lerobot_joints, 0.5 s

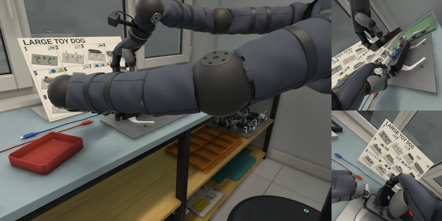R joints 87 -8 -84 54 47 -92 86, 656 74 874, 0 0 -100, 90 -43 0, 52, tips 14 12 124, 24 78 125, 6 78 125, -10 43 56, -22 42 51. L joints 66 28 -65 40 128 -66 -85, 679 163 760, 10 -39 -92, -23 89 -40, 0, tips 33 -78 94, 29 -110 121, 6 -40 64, -10 -38 59, -22 -37 55. Torso joints 562. Base. Camera 337 671 1024, 27 -89 -37, -96 -29 2
{"right_j1.pos": 87.2, "right_j2.pos": -8.1, "right_j3.pos": -83.7, "right_j4.pos": 54.4, "right_j5.pos": 46.7, "right_j6.pos": -91.6, "right_j7.pos": 85.8, "right_grip.pos": 54, "right_thumb_x.pos": 14.3, "right_thumb_y.pos": 11.5, "right_thumb_z.pos": 124.4, "right_index_x.pos": 23.8, "right_index_y.pos": 77.9, "right_index_z.pos": 125.3, "right_middle_x.pos": 6.2, "right_middle_y.pos": 78.1, "right_middle_z.pos": 125.4, "right_ring_x.pos": -10.0, "right_ring_y.pos": 42.7, "right_ring_z.pos": 56.2, "right_little_x.pos": -21.8, "right_little_y.pos": 41.9, "right_little_z.pos": 50.9, "left_j1.pos": 66.0, "left_j2.pos": 28.1, "left_j3.pos": -65.4, "left_j4.pos": 39.9, "left_j5.pos": 128.1, "left_j6.pos": -65.8, "left_j7.pos": -85.4, "left_grip.pos": 0, "left_thumb_x.pos": 32.6, "left_thumb_y.pos": -78.3, "left_thumb_z.pos": 94.0, "left_index_x.pos": 28.7, "left_index_y.pos": -109.7, "left_index_z.pos": 121.3, "left_middle_x.pos": 5.7, "left_middle_y.pos": -40.0, "left_middle_z.pos": 64.0, "left_ring_x.pos": -10.0, "left_ring_y.pos": -37.9, "left_ring_z.pos": 58.7, "left_little_x.pos": -22.0, "left_little_y.pos": -37.3, "left_little_z.pos": 54.6, "t1.pos": 562.4, "forward.pos": 0.0, "left.pos": 0.0, "turn_left.pos": 0.0}

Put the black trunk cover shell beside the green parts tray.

{"right_j1.pos": 88.4, "right_j2.pos": -3.5, "right_j3.pos": -86.4, "right_j4.pos": 61.1, "right_j5.pos": 49.4, "right_j6.pos": -92.6, "right_j7.pos": 89.4, "right_grip.pos": 39, "right_thumb_x.pos": 16.3, "right_thumb_y.pos": 32.7, "right_thumb_z.pos": 121.4, "right_index_x.pos": 23.0, "right_index_y.pos": 66.5, "right_index_z.pos": 123.4, "right_middle_x.pos": 6.2, "right_middle_y.pos": 67.2, "right_middle_z.pos": 122.4, "right_ring_x.pos": -10.0, "right_ring_y.pos": 43.7, "right_ring_z.pos": 55.2, "right_little_x.pos": -21.1, "right_little_y.pos": 41.1, "right_little_z.pos": 51.4, "left_j1.pos": 66.8, "left_j2.pos": 29.9, "left_j3.pos": -66.3, "left_j4.pos": 43.3, "left_j5.pos": 126.8, "left_j6.pos": -65.3, "left_j7.pos": -82.6, "left_grip.pos": 0, "left_thumb_x.pos": 33.1, "left_thumb_y.pos": -78.5, "left_thumb_z.pos": 94.6, "left_index_x.pos": 28.0, "left_index_y.pos": -98.6, "left_index_z.pos": 124.8, "left_middle_x.pos": 5.7, "left_middle_y.pos": -40.1, "left_middle_z.pos": 63.9, "left_ring_x.pos": -10.0, "left_ring_y.pos": -37.9, "left_ring_z.pos": 58.6, "left_little_x.pos": -21.6, "left_little_y.pos": -37.9, "left_little_z.pos": 54.8, "t1.pos": 562.9, "forward.pos": 0.0, "left.pos": 0.0, "turn_left.pos": 0.0}
